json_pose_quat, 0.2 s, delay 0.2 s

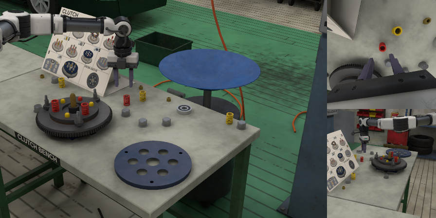R 791 188 98, -1 -1 -100, 77 -63 0, 44. Base. Camera 35 -1144 820, 51 72 -48, 82 -57 1
{"arm": {"position": [0.791, 0.188, 0.098], "rotation": [0.004, 0.904, 0.428, -0.007], "gripper": 0.044}, "base": [0.000, 0.000, 0.000]}

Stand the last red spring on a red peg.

{"arm": {"position": [0.805, 0.193, 0.064], "rotation": [0.003, 0.904, 0.428, -0.002]}}
